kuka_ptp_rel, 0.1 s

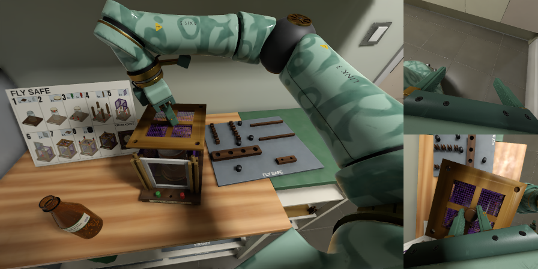R joints 113 20 -92 90 -133 137 107, 488 -112 1088, 0 -27 -96, -100 -1 0, 27. L joints -5 25 -55 40 70 -64 17, -97 337 468, -71 -1 -71, 12 98 -13, 110. Torso joints 311. Base. Head -27 44. Camera 150 -36 1351, 64 -32 -70, -45 -89 0

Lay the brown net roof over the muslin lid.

R: PTP_REL {A1 -0.77, A2 -0.57, A3 0.06, A4 -0.16, A5 -0.30, A6 -0.43, A7 0.72}
R: GRIP(0.5)
L: PTP_REL {A1 0.01, A2 -0.02, A3 0.01, A4 -0.06, A5 0.02, A6 0.03, A7 -0.07}
